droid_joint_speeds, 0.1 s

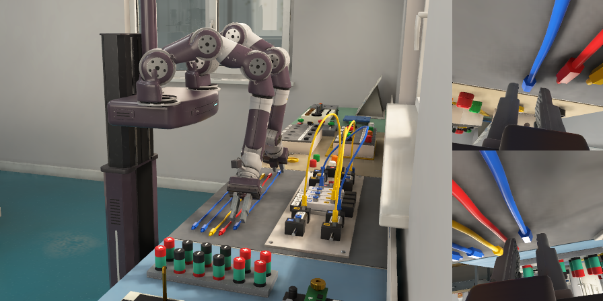R joints -24 65 36 87 -75 43 12, 327 -231 29, 0 -71 -70, 100 0 1, 21. L joints -2 57 51 81 -97 45 13, 327 338 30, 0 70 -71, -100 0 0, 21. Torso joints 834. Base. Camera 715 -1543 559, -30 92 -23, 95 31 0

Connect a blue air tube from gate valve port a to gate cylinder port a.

[0.09, 0.08, 0.05, -0.08, -0.14, 0.00, 0.07, 0.77, 0.08, 0.09, 0.00, -0.09, -0.07, 0.01, -0.01, 0.77, 0.002, 0.000, 0.000, 0.00]
